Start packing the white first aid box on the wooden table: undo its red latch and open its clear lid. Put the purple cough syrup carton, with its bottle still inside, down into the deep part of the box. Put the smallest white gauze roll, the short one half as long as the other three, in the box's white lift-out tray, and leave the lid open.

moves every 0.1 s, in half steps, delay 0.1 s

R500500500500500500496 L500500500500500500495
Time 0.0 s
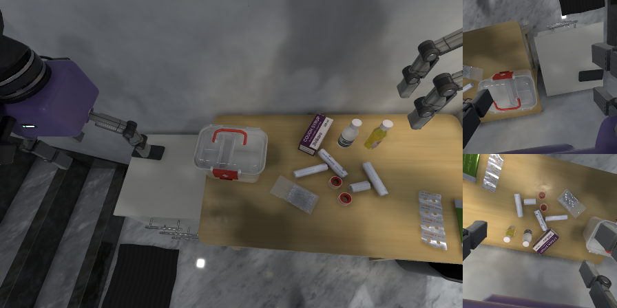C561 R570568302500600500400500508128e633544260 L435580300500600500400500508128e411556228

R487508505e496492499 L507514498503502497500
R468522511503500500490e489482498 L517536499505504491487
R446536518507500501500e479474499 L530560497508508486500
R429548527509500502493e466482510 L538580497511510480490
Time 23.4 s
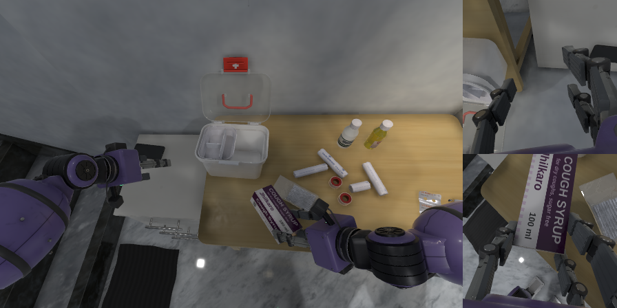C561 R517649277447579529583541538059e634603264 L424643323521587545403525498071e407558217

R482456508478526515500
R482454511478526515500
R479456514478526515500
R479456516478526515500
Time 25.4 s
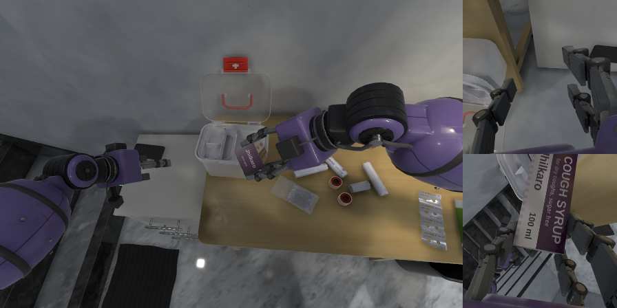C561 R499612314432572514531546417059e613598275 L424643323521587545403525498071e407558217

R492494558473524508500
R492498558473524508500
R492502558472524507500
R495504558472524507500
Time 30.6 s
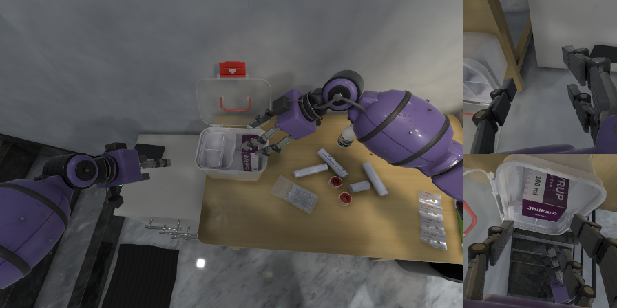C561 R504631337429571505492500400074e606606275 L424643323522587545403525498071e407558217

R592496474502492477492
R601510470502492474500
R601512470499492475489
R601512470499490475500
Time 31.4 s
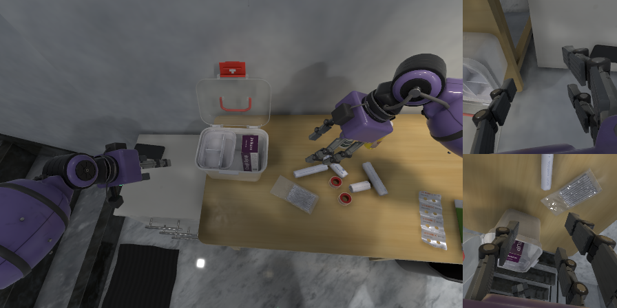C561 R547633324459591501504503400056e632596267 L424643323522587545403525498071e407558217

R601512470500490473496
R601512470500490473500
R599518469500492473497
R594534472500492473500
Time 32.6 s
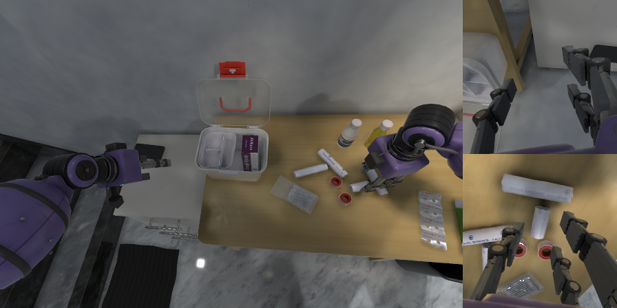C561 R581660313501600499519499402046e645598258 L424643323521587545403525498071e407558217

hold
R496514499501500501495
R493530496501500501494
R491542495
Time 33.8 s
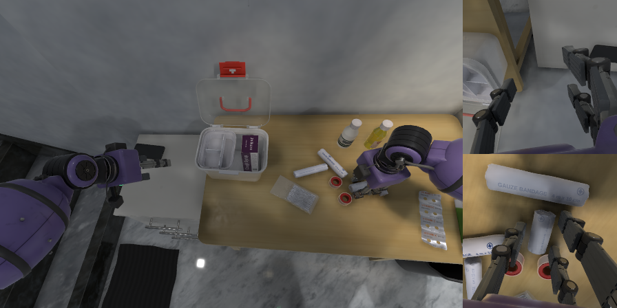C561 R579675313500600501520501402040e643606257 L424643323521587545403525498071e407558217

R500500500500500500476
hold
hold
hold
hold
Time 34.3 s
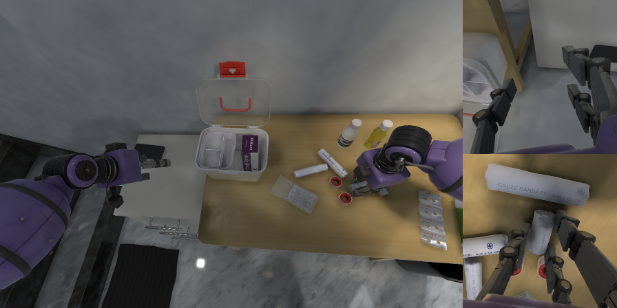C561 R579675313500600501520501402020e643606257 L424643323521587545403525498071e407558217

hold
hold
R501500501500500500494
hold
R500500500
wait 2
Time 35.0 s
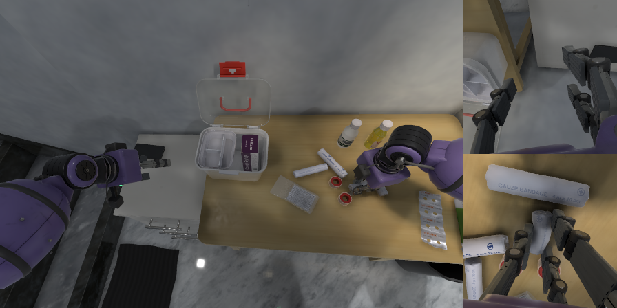C561 R580675313500600501520501402019e643606257 L424643323521587545403525498071e407558217

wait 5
R500480500
R499460499500498500500
R487442496500490500500
R467440491499484499500e486484515
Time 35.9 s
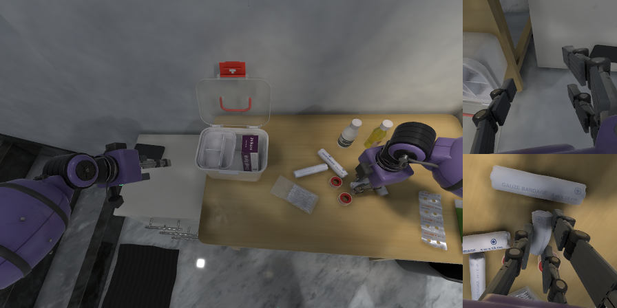C561 R579669312499600501521501402019e644602258 L424643323521587545403525498071e407558217

R440460485499476499500e466506523
R418488479499468499500e450524527 L501502499
R409502478500466500500 L508504494497502503500
R407502477500466500500 L519506488493506505496
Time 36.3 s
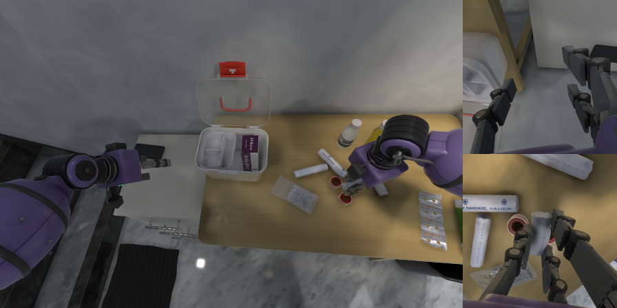C561 R565662309500600500540500409019e634605264 L425644323521587544403525498071e407558217

R407502474499466501500 L530508482490512507500
R407504474499464501500 L537510477488514510492
R407504477501464501500 L540512474485514511500
R407502477501466501506 L541512473485514511496
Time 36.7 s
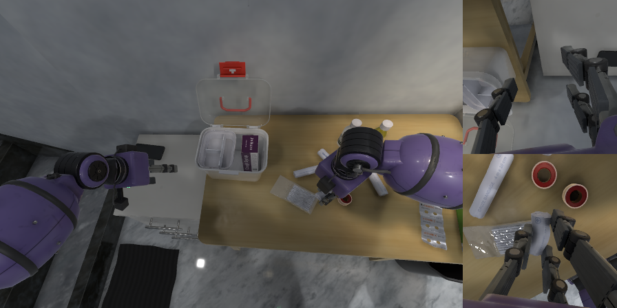C561 R547662304500600499561500420019e623607269 L430645319519591537402519503063e407558218

R407502477500466500500 L540512474485516511500
R408502475500466500500 L539512473485516511496
R408502475500466503500 L540512474485514511500
R410504477500466503500 L540512474486514512497
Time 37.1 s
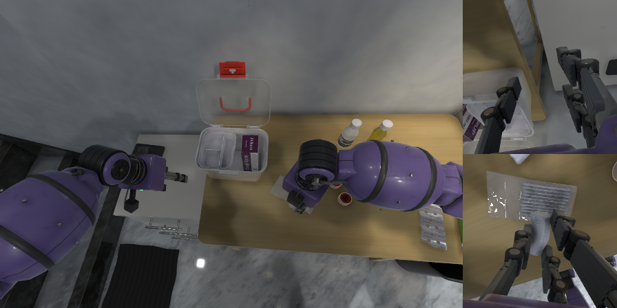C561 R524663299500600500581500442019e602608275 L440648312514596523402511514055e408561223

R421514479500470500500 L540512474486516512500
R439526484501474501500 L540512474486514509500
R464538492501482501500 L532510480488512508500
R489542498501490501500 L525506485492510506500e506506520
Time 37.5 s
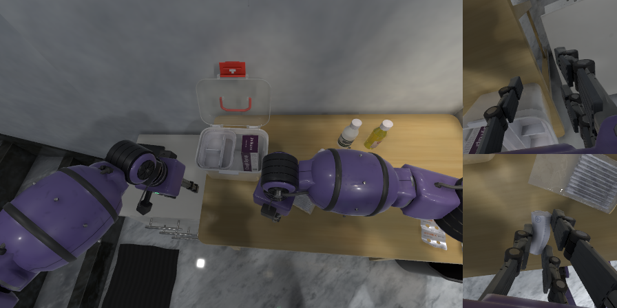C561 R508667295500600500592500461019e590609276 L449651307508599512403505524052e408565227

R499538499499494501500 L512502492494504503500
R503526500499496501500 L506500497497502500497
R500514500
L499500499500500500500
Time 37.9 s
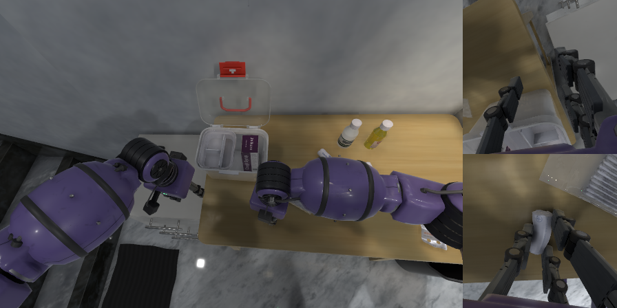C561 R508674294499600499594500465019e590612275 L451651305506599509404504527052e409565229

hold
L500500500
hold
hold
R501500501501500499520
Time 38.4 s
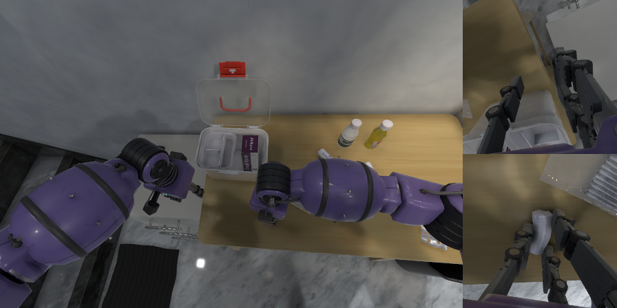C561 R507675294499600499594500465019e590612275 L451651305506599509404504527049e409565229

R501496501503500500500
R500480500
R503462500500500500521 L503502500
R515444498 L524502495499500501500
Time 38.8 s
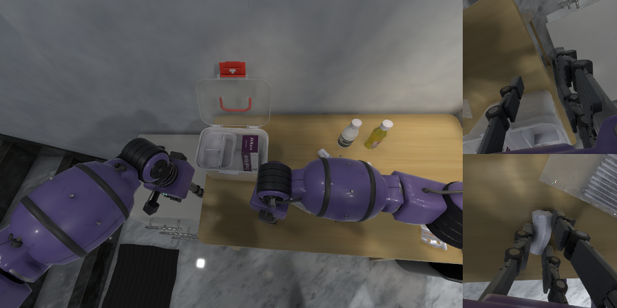C561 R508670295500600500594500465029e590610275 L451651305506599509404504527049e409565229

R535436497500500500513 L551502489497502503500
R565452495 L579502486497504503500
R589472492 L597504483494506503497
R599484490 L605506483494506503500
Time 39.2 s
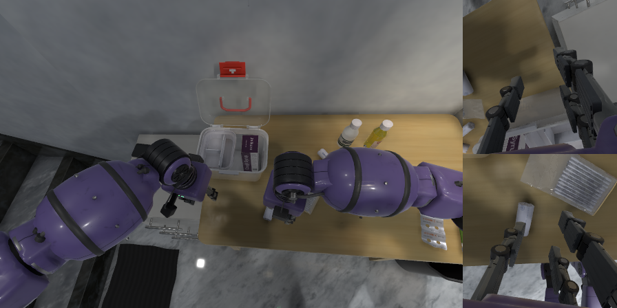C561 R518660293499600501594501465042e598606276 L464652302505600507404502529049e410567233

R599486493499500499504 L607506482494504503500e531526564
R600488492 L605504480494504503500
R602486490 L604504482496506504500
R600486492 L604512482494506503500
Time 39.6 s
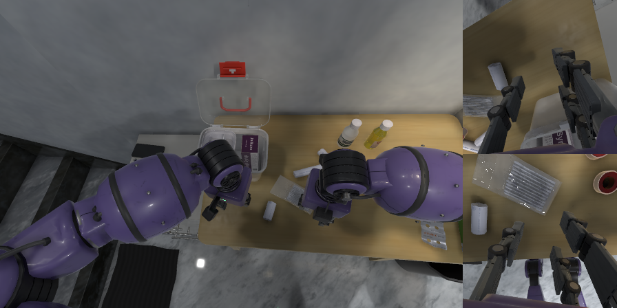C561 R543656291499600501594501465046e624603270 L490653297501600502406500533046e420576251

R599486490497500500503e589476460 L598518482496504502500
R599486493 L574530487
R596486493 L548536492
R578488493 L522524496
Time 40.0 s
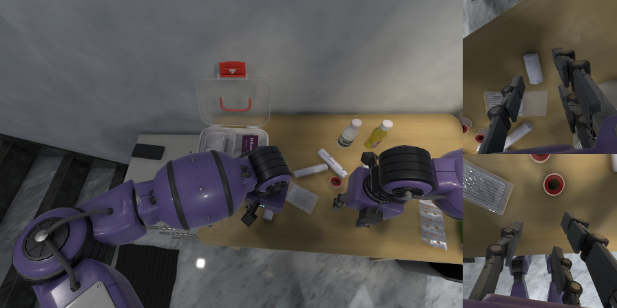C561 R564653289499600500594501465049e644598259 L507659295500600500406500534046e430584263

R558492493 L507508498
R531494496
R510498498
L499500501
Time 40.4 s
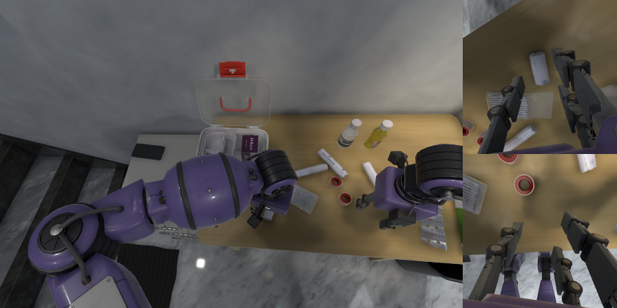C561 R573652288499600500594501465049e650596254 L508660294500600500406500534046e430584263

hold
hold
hold
L504514504499502501496
L507530507499504501494
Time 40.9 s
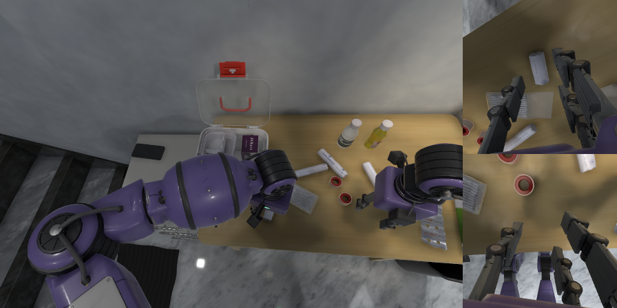C561 R572652288499600500594501465049e650596254 L508660295500600500406500535046e431585264

L506542505500504500500e513516509
L504542504
L501538501500502500500
L500536500
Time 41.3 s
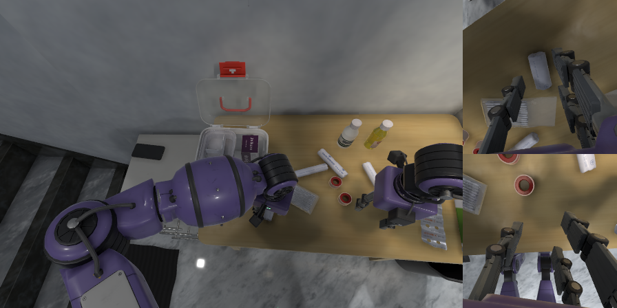C561 R572652288499600500594500465049e650596254 L509669296500600500407500537040e433589265

L500528500
L500520500
R500500500
L500502500
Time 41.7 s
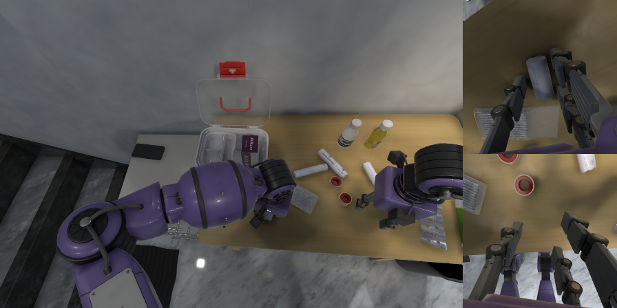C561 R572652288499600500594500465049e650596254 L509675296500600499407500537040e433592265

L500500500500500500477
hold
hold
hold
hold
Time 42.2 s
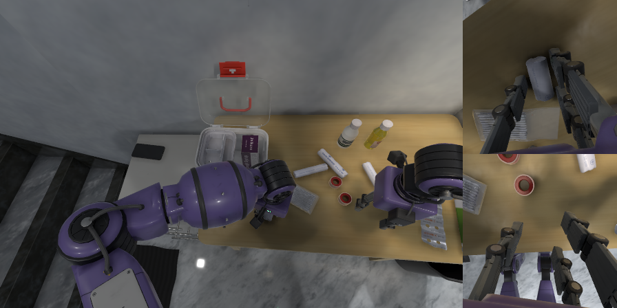C561 R572652288499600500594500465049e650596254 L509675296500600499407500537025e433592265

L499500501500500500494
hold
L500500500
hold
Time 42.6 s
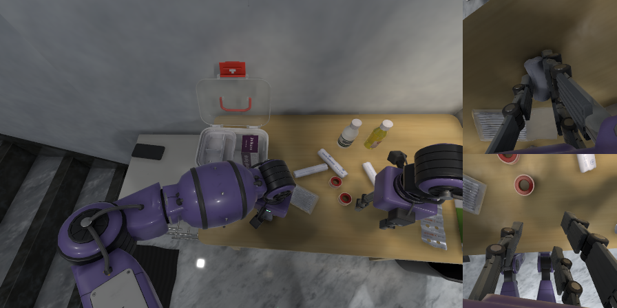C561 R572652288499600500594500465049e650596254 L509675296500600499407500537019e433592265

hold
L500480500
L500458500
L499434501500498500500
L499418501500496500500
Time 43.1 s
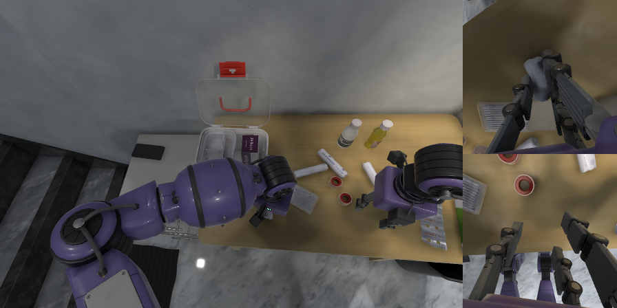C561 R572652288499600500594500465049e650596254 L509666296500600500407500537019e432588265

L497406506501490499500e490448493
L493402507500486500500
L488402513501486501500
L482406522501486501500
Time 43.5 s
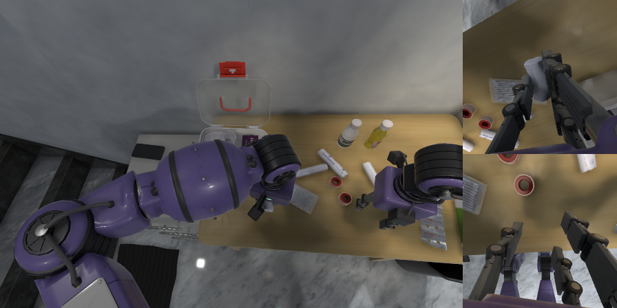C561 R572652288499600500594501465049e650596254 L507645298500600501404500528019e430577263

L468422541500484500500
L454444558500484500500
L442472572503488500500
L437494578503490500500
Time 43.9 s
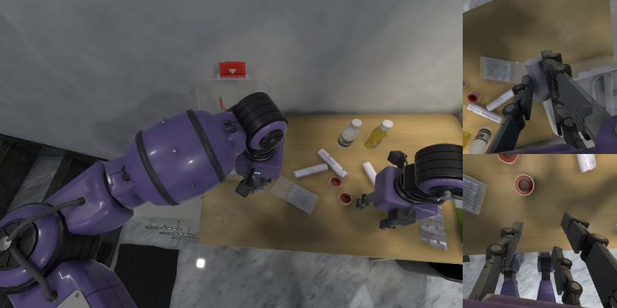C561 R572652288499600500594501465049e650596254 L500632307500600502402500519019e429573261

L434506578501490501500e497498497
L434510578503492500500
L438512576504492501500
L441518570503492503500
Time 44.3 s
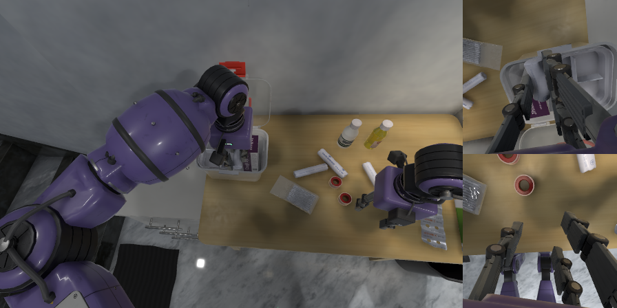C561 R572652288499600500594500465049e650596254 L484634326501600502401500511019e429573261

L455530554503494503500
L470542535
L484544518
L495540509503498500500
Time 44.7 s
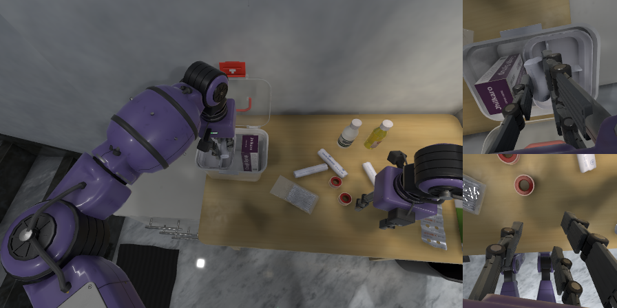C561 R572652288499600500594500465049e650596254 L477641335500600503400499509019e430577263

L499534504
L499526501
hold
L500504500
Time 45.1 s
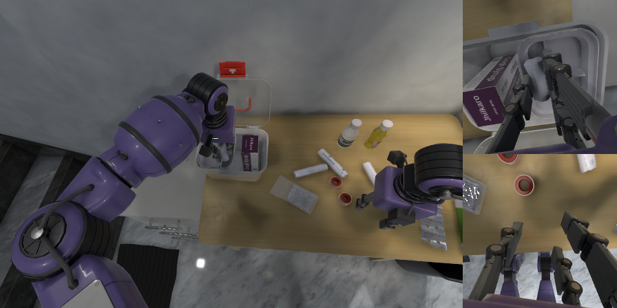C561 R572652288499600500594500465049e650596254 L476647336500600504400499508019e430579263

hold
hold
L500500500500500500516
hold
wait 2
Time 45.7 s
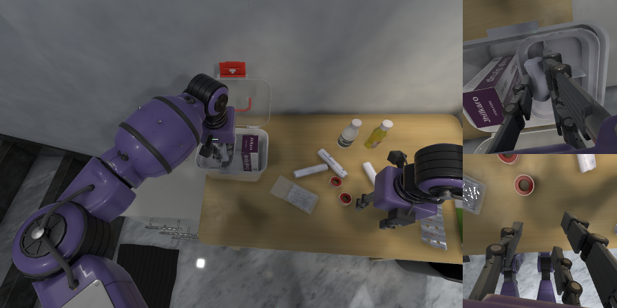C561 R572652288499600500594500465049e650596254 L476647336500600504400499508028e430579263

hold
hold
L500498500
L500482500
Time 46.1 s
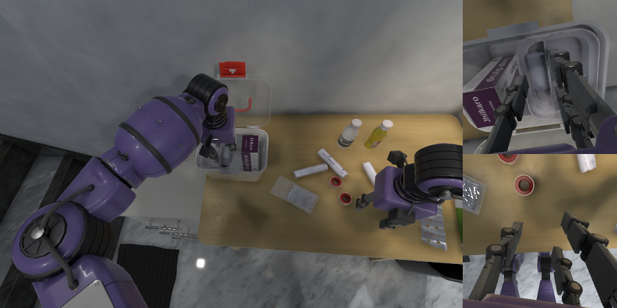C561 R572652288499600500594500465049e650596254 L476647336500600504400499508035e430579263

L500462500500500500503e501480501
L497442494e495468493
L489432482500500500509
R500500500 L471444457
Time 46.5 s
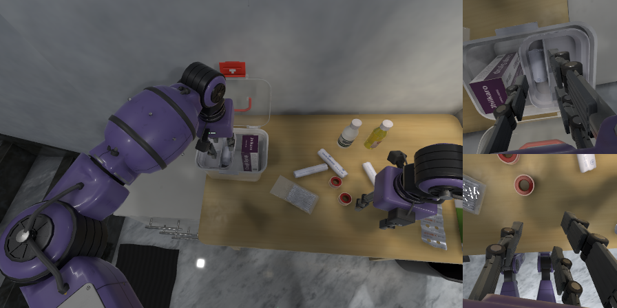C561 R572652288499600500594501465049e650596254 L475635334500600505400499507035e428574261

L453470430497500500515
L444486416
L443492412500500500506
L443494409
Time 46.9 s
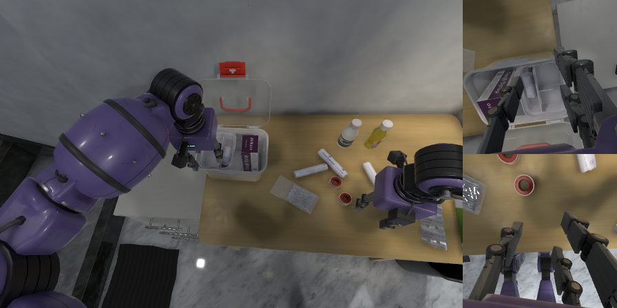C561 R572652288499600500594501465049e650596254 L464630317499600505400499508056e416568245

L443496412497500500504
L453496427
L465498446
L482500472
